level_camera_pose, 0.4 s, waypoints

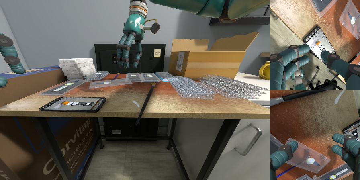R -18 38 349, -17 98 -9, -48 -16 -86, 62, tips 0 -40 146, 12 39 147, -12 39 147. L -263 38 182, 30 85 44, 60 -53 60, 19, tips 0 19 145, 12 -18 146, -12 -18 146. Camera 142, 0 38 92, 100 0 0
R496509337483598491452484414062t500500500i500500500m500500500 L434510295530585544560447560019t500500500i500500500m500500500

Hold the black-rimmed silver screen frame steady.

R471513309499600496493496400063t500499500 L434509295530585544560447560020
